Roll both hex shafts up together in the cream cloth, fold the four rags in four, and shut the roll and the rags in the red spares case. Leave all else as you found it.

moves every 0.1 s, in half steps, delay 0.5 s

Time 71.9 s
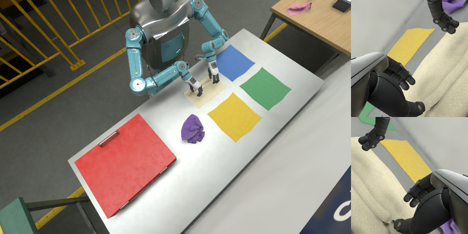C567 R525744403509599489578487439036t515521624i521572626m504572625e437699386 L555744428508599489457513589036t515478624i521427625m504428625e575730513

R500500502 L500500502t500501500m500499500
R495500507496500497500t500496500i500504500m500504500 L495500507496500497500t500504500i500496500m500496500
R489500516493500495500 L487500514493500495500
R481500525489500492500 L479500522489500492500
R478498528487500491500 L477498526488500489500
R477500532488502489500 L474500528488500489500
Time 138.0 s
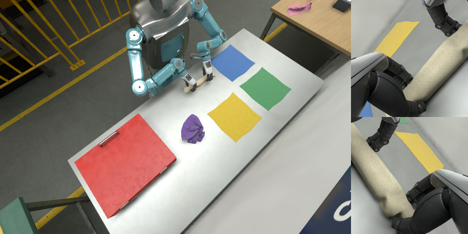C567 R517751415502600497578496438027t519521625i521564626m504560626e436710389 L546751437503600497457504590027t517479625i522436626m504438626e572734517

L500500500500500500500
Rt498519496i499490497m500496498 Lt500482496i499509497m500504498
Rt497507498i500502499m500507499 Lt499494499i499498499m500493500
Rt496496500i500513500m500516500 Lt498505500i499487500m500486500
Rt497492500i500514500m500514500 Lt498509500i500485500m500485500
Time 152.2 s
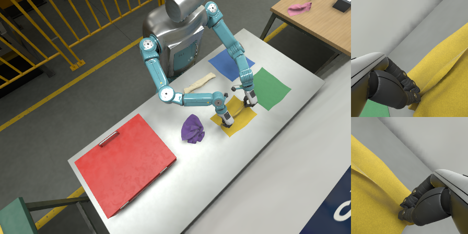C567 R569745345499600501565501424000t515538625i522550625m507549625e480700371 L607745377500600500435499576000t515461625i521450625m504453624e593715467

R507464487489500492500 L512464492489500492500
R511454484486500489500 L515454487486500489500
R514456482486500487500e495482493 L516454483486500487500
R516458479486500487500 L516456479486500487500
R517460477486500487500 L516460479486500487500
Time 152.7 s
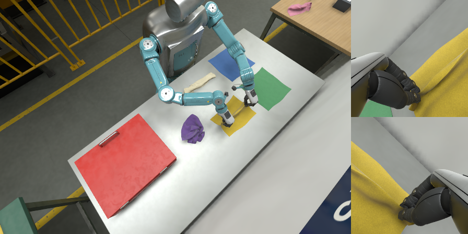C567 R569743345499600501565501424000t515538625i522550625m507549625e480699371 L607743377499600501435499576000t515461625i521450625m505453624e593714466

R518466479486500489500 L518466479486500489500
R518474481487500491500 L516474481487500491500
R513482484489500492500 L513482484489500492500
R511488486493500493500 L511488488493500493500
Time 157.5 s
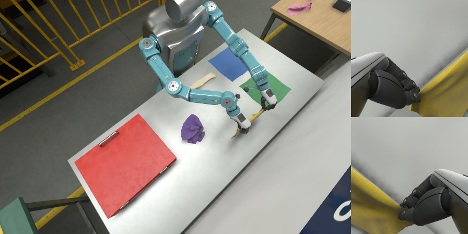C567 R584720326516597482563476426000t515538625i522549625m507549625e492688375 L623720359516597482437524574000t515461625i521450625m505453624e591698456

hold
hold
hold
hold
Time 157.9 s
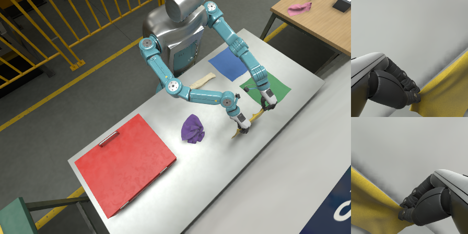C567 R584720326516597482563476426000t515538625i522549625m507549625e492688375 L623720359516597482437524574000t515461625i521450625m505453624e591698456

R495504505 L495504505498500500500
R489508512498500500500 L489508512
R484512517496500497500 L486512520498500498500e518524524
R482514521 L482512521496500497500
R479514522498500498500e466512485 L479514522496500497500
R481514525496500497500e468510486 L479516524496500497500
R481514525 L481514525
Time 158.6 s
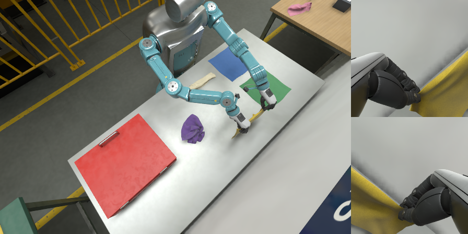C567 R584721327516597481563475426000t515538625i522549625m507549625e491688375 L622721360516597481437525574000t515461625i521450625m505453624e591699456

R481516525498500498500 L481514525498500498500
R479514522496500497500 L481514523496500497500
R479514524496500497500 L479516522496500497500
R481516525496500497500 L481516523496500497500
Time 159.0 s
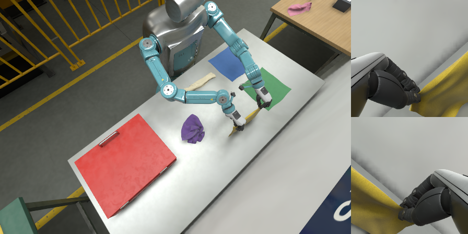C567 R580723331518596479562472427000t515538625i522549625m507549625e485692371 L619723364518596479438528573000t515461625i521450625m505453624e594705462

R481518523496500497500 L481518523495500497500
R482518521495500495500 L481520523495500495500
R482520521495500495500 L482518521495500495500
R486516518495500497500 L486514518
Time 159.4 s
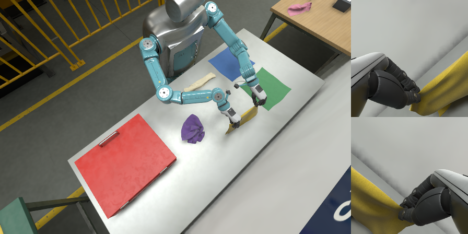C567 R576726336520595476561469427000t515538625i522549625m507549625e478695369 L614726369520595476438531572000t515461625i521450625m505453624e596711467

R490510510 L491510513498500498500
R495504505
hold
hold
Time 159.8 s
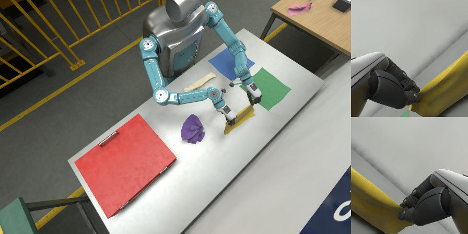C567 R572730341523594473560465428000t515538625i522549625m507549625e473699368 L611730374523593473439536571000t515461625i521450625m505453624e596717472

L500500500
hold
R498504502498500498500 L497504504498500500500
R495510507 L495510507496500497500
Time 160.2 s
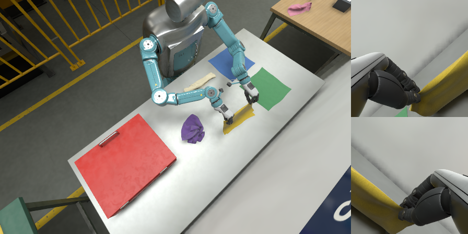C567 R570732343524593471560463429000t515538625i522549625m507549625e470702368 L609732376524593472440537571000t515461625i521450625m505453624e596720475

R489518514495498495500 L489518514495500495500
R484522517493500495500 L484524517493500495500
R482528521493500495500 L482528521493500495500
R484528521493500495500e479518504 L484528521493500495500
R484530521493500493500e479520504 L484528521493500493500
R482528521491500492500 L484530521491500492500
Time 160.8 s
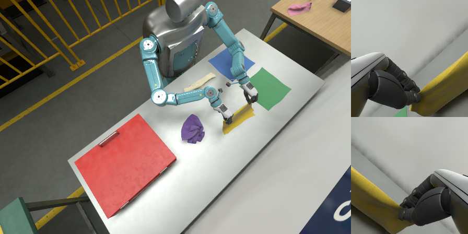C567 R569733344525592471559461429000t515538625i522549625m507549625e470703368 L608733377526592470440539570000t515461625i521450625m505453624e596721476

R482530521491500494500 L482530521491500494500
R481528523491500494500 L482528521491500494500e496520530
R481528523491500492500 L481528523491500492500
R481526523491500492500 L481526523491500492500
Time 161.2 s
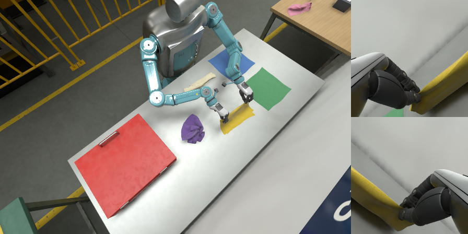C567 R566738348529589466558455432000t515538625i522549625m507549625e465707369 L605738381529589466442545568000t515461625i521450625m505453624e595727482

R481526523491500492500 L479526522493500493500
R479524524493500495500 L481524525493500493500
R482520521495500495500 L482520521495500495500
R487514516496500497500 L487514516495500497500
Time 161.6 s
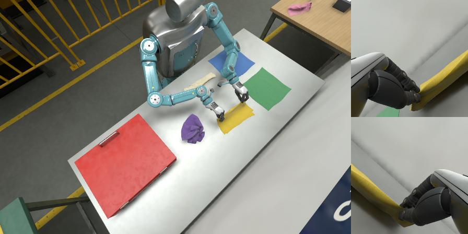C567 R562744352534585460555448435000t515538625i522549625m507549625e461712370 L601744385534585460445552565000t515461625i521450625m505453624e594732488

R492508509 L492508509
R497504504498500500500
hold
hold
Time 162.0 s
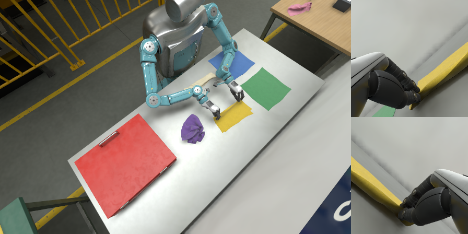C567 R558749357538581455552442438000t515538625i522549625m507549625e457718373 L597749390538581456448559562000t515461625i521450625m505453624e592736494

hold
hold
hold
hold
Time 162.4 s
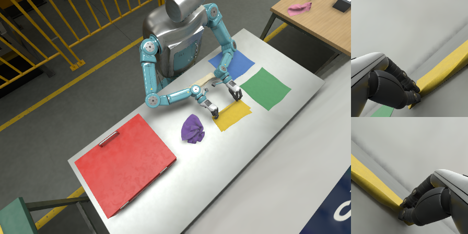C567 R557751359539580454552440439000t515538625i522549625m507549625e455720374 L595751391539580454448560561000t515461625i521450625m505453624e591738497

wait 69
R500498500t504532485i497480490m498492495 L500498502t503469486i497521490m500507496
R498496502t502519491i498491495m498499497e501492496 L500496502t502481492i499509496m500499499
Rt501500498i500509501m498512500 L500496502t500501498i500493500m500488501
R500498500t501488499i500512499m500517501 Lt500512499i500483500m500484501
R498496502t501486500i500517500m500517501 L500496502t500514499i499482500m500485500
R497494504m500509501 L497494504t500512501i499486500m500489501
R497496504t500495500i500507500 Lt500504501i500495500
